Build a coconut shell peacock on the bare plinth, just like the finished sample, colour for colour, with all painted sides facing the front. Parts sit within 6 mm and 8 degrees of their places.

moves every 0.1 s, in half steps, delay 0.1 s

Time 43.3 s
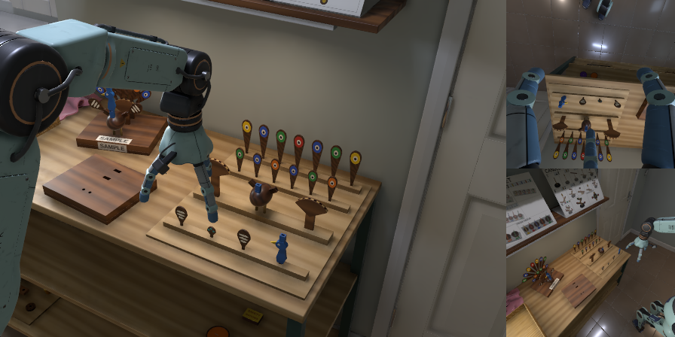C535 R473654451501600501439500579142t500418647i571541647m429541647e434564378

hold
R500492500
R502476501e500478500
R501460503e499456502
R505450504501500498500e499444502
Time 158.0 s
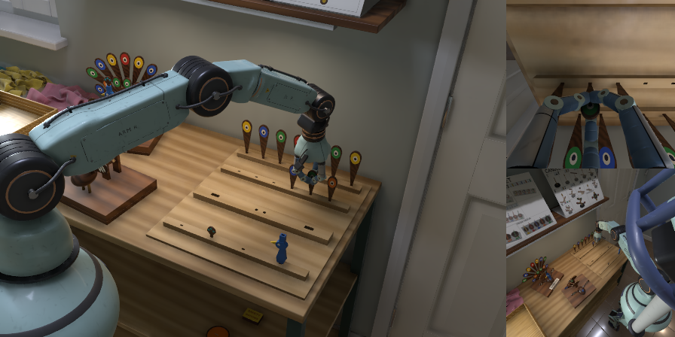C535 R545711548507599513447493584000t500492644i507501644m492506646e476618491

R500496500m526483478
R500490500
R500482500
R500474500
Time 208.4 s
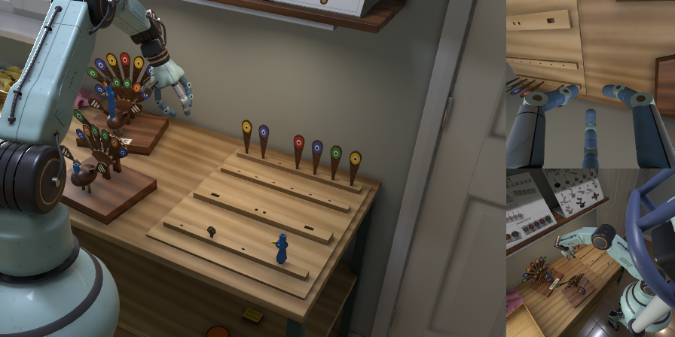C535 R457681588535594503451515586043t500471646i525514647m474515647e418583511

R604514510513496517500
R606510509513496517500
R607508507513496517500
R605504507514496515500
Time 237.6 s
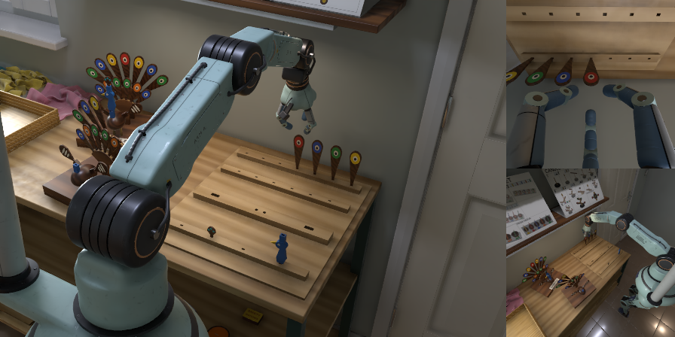C535 R538685578515595528445484582043t500471647i526515646m474515646e491604486

hold
R500508500t500504500i497499500m502499500
R497520501t500505500i496498500m504498500
R497532501t500505500
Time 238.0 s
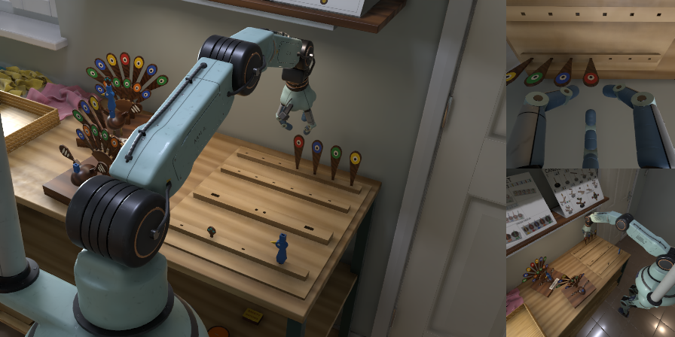C535 R537686578515595528445484582041t500473647i525514646m475515646e491604486

R497538501t500505500i496498500m504498500
R500540500t500505500i496498500m503498500
R500542500t500505500i496498500m503498500
R500542500t500505500i496498500m503498500
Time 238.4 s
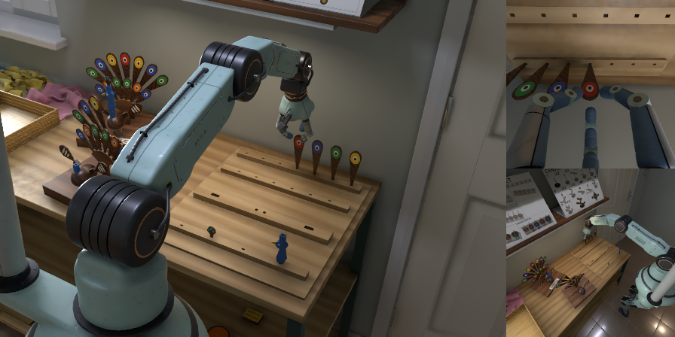C535 R537694579515595528445485582030t500479647i520512646m479512646e491608487

R500540500t500505500i496498500m504498500
R500538500t500505500i496498500m504498500
R500530500t500505500i496497500m504498500
R500522500t500505500i496497500m504498500
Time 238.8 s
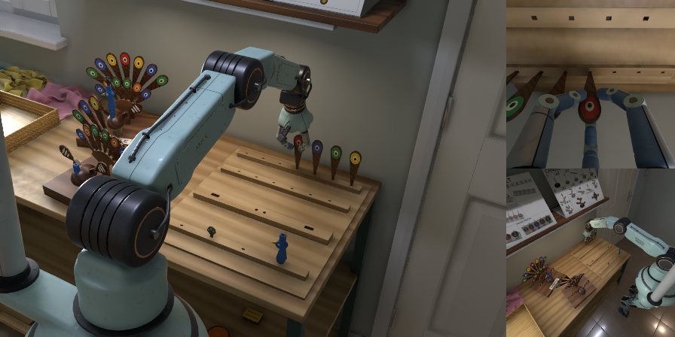C535 R537703579515595528445485582018t500486647i515509646m483510646e492614488

R500514500t500505500i496497500m504498500
R500506500t500505500i496498500m504497500
Rt500505500i496498500m504497500
Rt500505500i496498500m504497500
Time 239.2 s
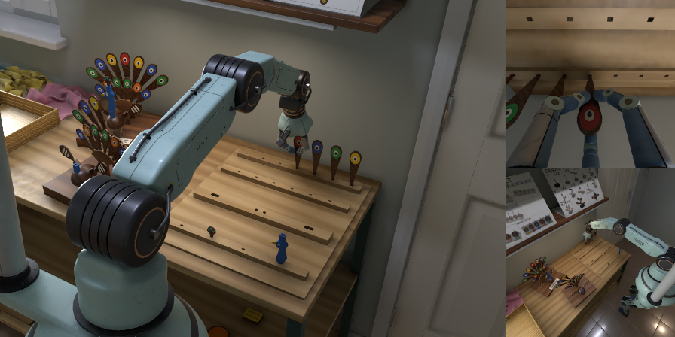C535 R537705579515595528445485582009t500491647i511507647m487508647e492615489

Rt500500499i496497500m500499500
Rt500499500i496497500
Ri495497500m500500499
Rt500504498i495498497m506497497
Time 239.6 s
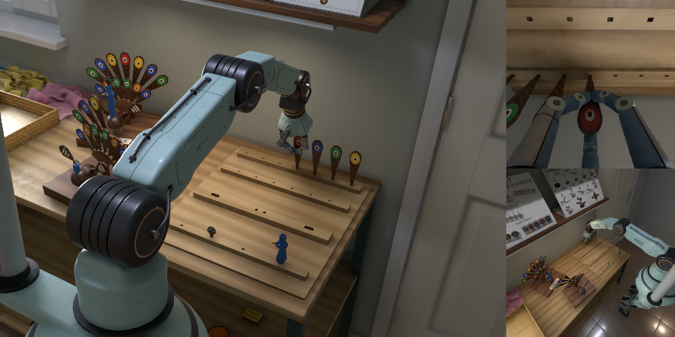C535 R537705579515595528445484582005t500492647i508504647m487507647e492615489

Rt500513493i485492489m518490490
R500496500t500521487i476487480m527485482
R500490500t500522485i474485477m529484478
R502482501
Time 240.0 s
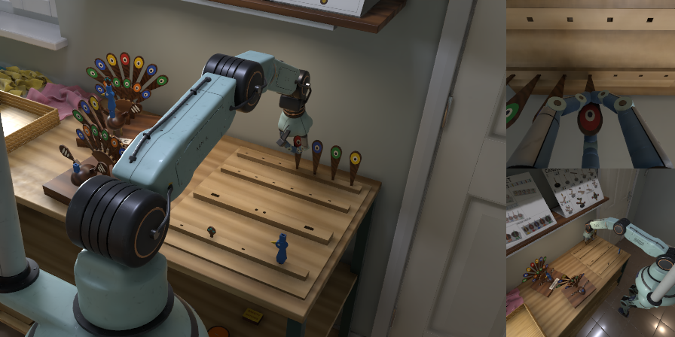C535 R537704579515595528445485582000t500494646i506502646m490506646e492614489

R502474501t500521486i474486478
R502466501
R500462500
R500466500m526484479
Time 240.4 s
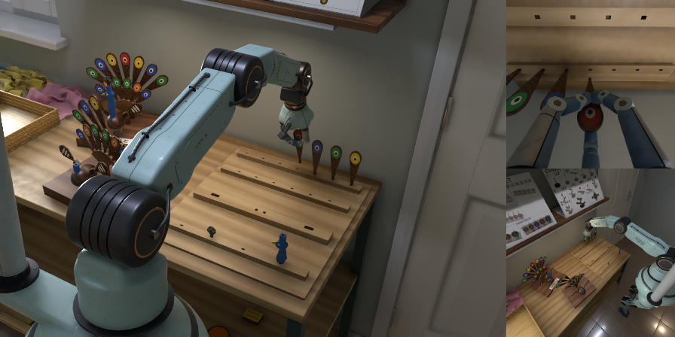C535 R537697579515595528445484582000t500495645i506503645m491506646e491610488

R498476499
R500488500
hold
R500500500
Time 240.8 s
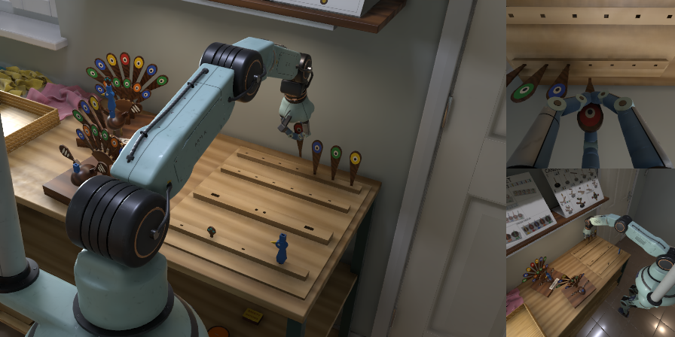C535 R537694579515595528445484582000t500494645i506503645m491506646e491608487

hold
R500496500
R498482499
R490468499
R465460497
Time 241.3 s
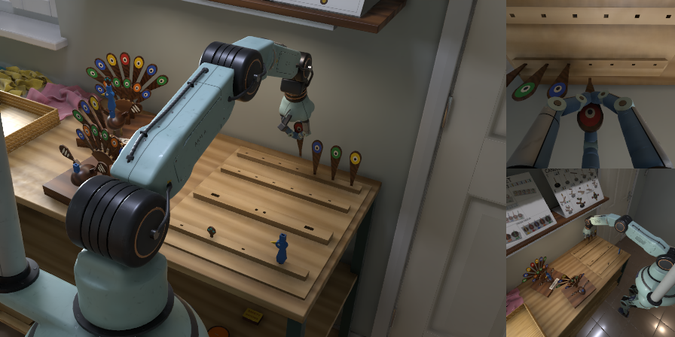C535 R537692579515595528445484582000t500494645i506503645m491506646e490606487

R439458495
R415462491
R399468488
R394472489
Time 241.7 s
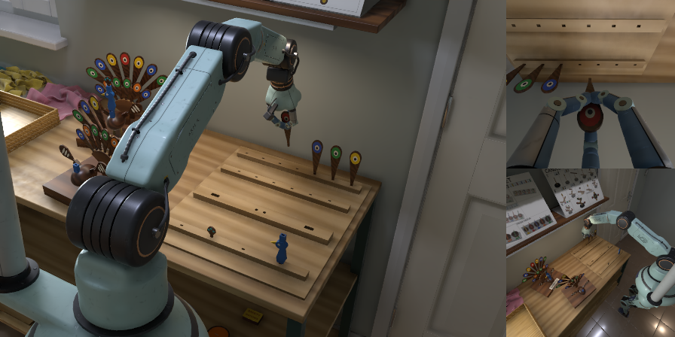C535 R522683577515595528445484582000t500494645i506503645m491506646e481591484

R394474491
R394474491
R394474491497500501500
R392474490495502503500
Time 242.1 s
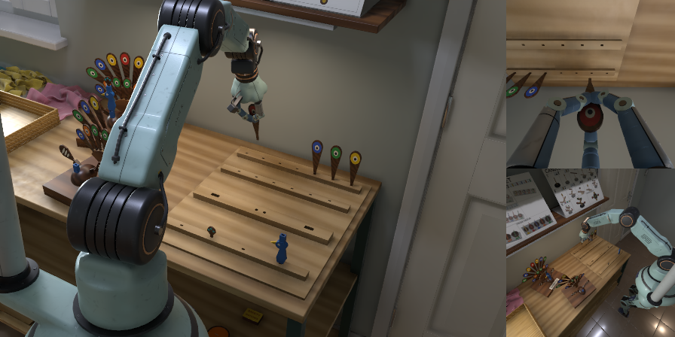C535 R499678575515595528445484582000t500494645i506503645m491506646e469581481

R392474490492504504500
R396472492492504504500
R396472492490504505500
R395472493487504506500
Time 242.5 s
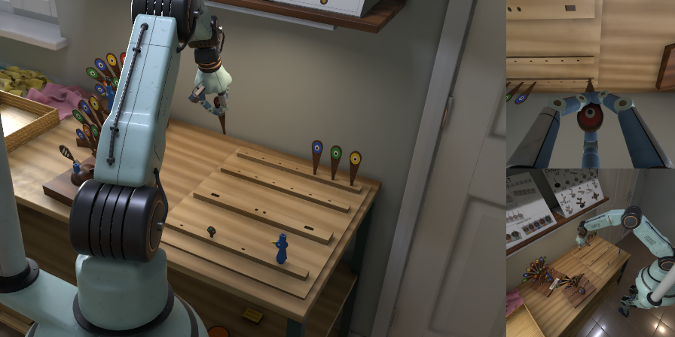C535 R475672573514596523448487584000t500494645i506503645m491506646e459576479

R395472493487506506500
R393472493487506506500
R393472493487506506500
R393474493487506506500
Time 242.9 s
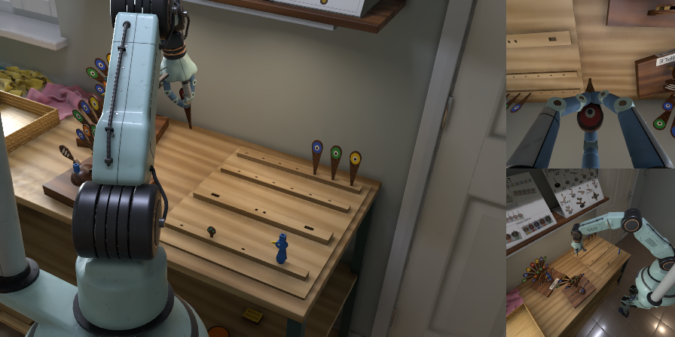C535 R452665571510598514452492587000t500494645i506503645m491506646e449577480

R392476495488504505500
R394480495490504505500
R393482493492504506500
R391492492492504504500
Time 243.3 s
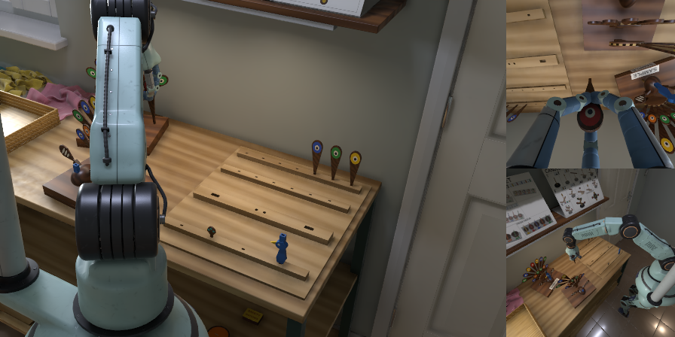C535 R431661569508599507455497589000t500494645i506503645m491506646e441580482

R395504493
R416524494
R441536496499500502500
R469534498
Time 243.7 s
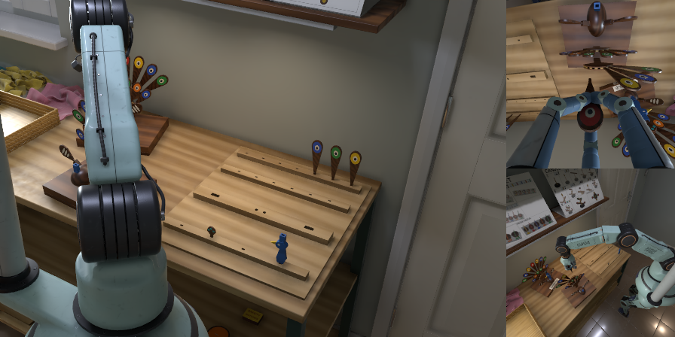C535 R410662568506600503457500590000t500494645i506503645m491506646e431586484

R488524498
R496512499
R500506500
hold
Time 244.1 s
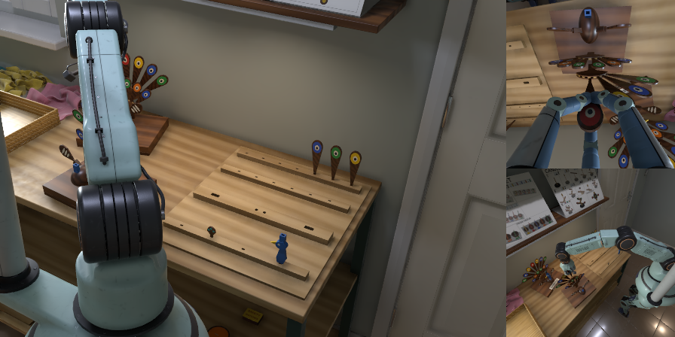C535 R405667567506600503457500590000t500494645i506503645m491506646e429589485

hold
hold
R499502502
R499504504
R498508506499502502500
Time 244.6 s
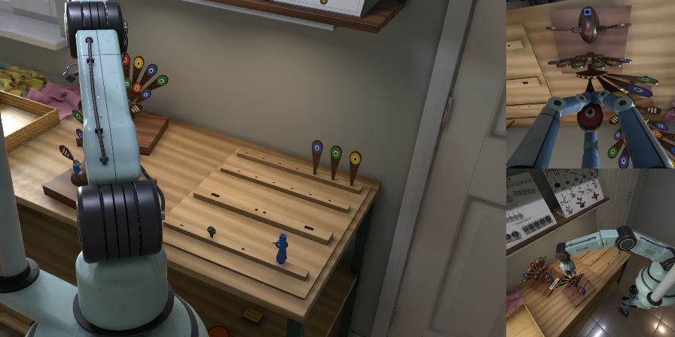C535 R405668568506600503457500590000t500494645i506503645m491506646e429589485

R498510506
R501510504
R501508503
R500506500
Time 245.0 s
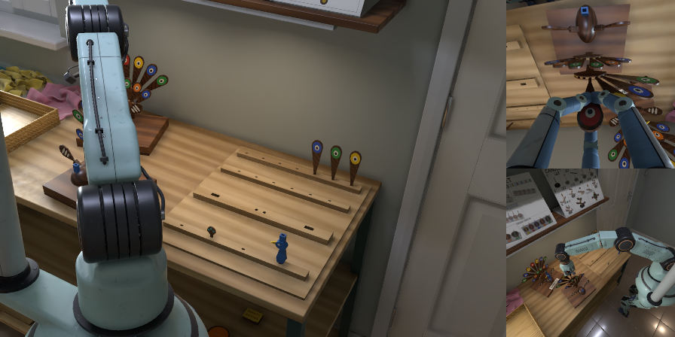C535 R405670569505600503458500591000t500494645i506503645m491506646e429591486

R500506500
R500506500
R500506500
R500506500
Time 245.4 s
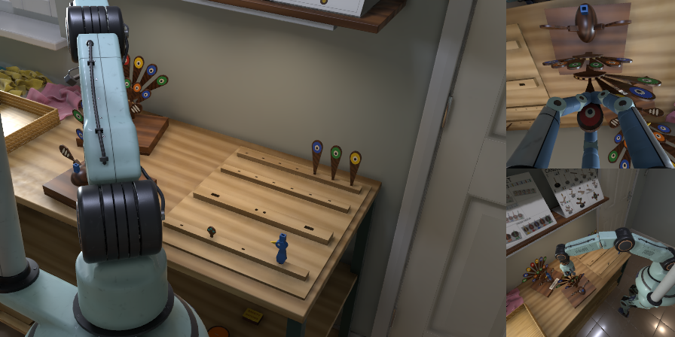C535 R405671569505600503458500591000t500494645i506503645m491506646e429591486

R500508500
R500510500
R500510500
R500510500
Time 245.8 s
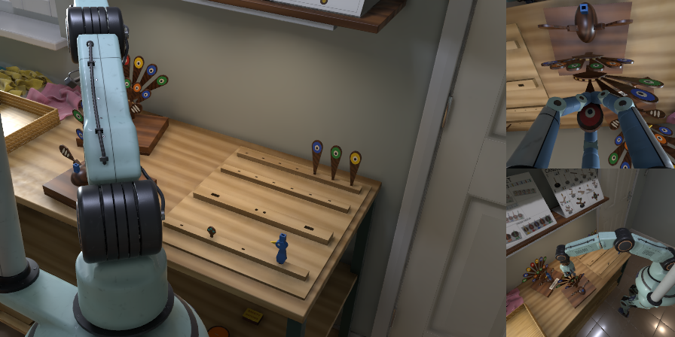C535 R405673569505600503458500591000t500494645i506503645m491506646e428592487

R502510501
R502508501
R500506500
hold
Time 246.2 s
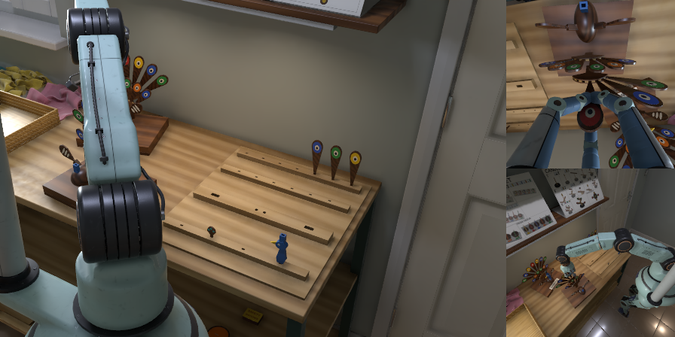C535 R405675569505600503458500591000t500494645i506503645m491506645e428592487

hold
R500504500
R500500500
hold
hold
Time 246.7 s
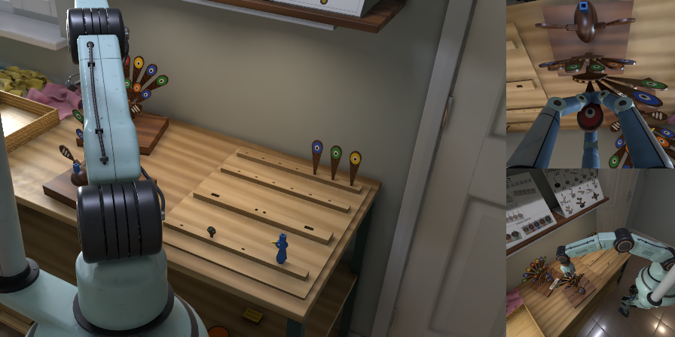C535 R405675569505600503458500591000t500494645i506503645m490506646e428592487

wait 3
Rt500512493i485492489m515491490
Rt500501499i498499499m502499499
Rt500498500i502501500m498501500
Rt500496500i503502500m497502500
Rt500490500i508505500m493504500
Rt500482501i517510501m482510500
Rt500482501i516510501m485508501
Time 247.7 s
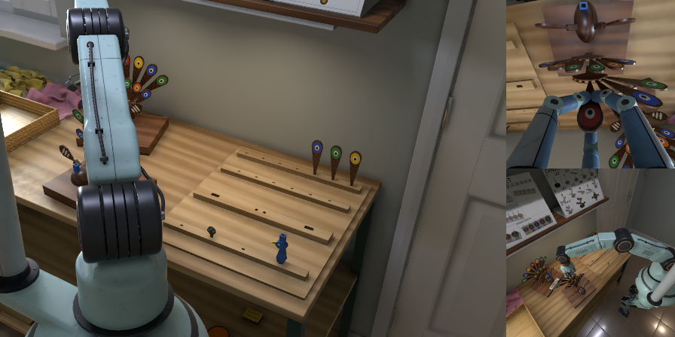C535 R405675569505600503458500591009t500489646i509505646m487508646e428592487

Rm492504501
Rt500494500
hold
hold
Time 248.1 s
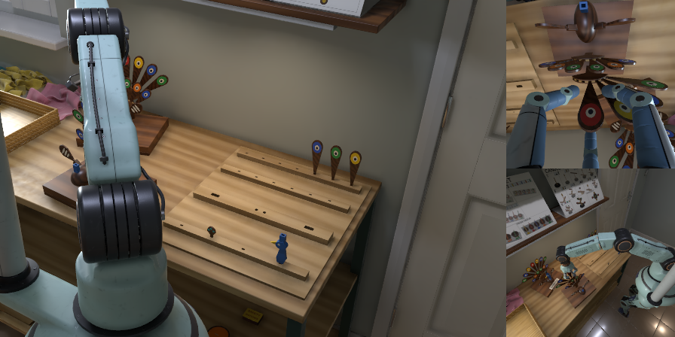C535 R405675569505600503458500591043t500471647i525514647m474515647e428592487

hold
R501498498
R501496496
R504490495
R511480491
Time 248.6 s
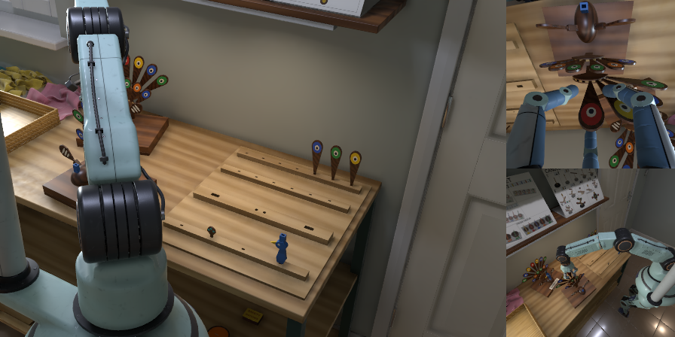C535 R405674568505600503458500591043t500470647i525515647m475515647e429592487

R518466489
R524456485
R528452484
R533452483
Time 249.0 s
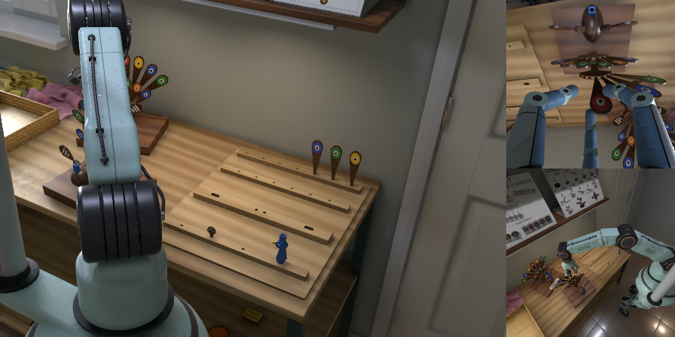C535 R409666565505600503458499591043t500470647i525515647m475515647e432583482

R543460483
R566470485
R584482487
R596492489500500500500
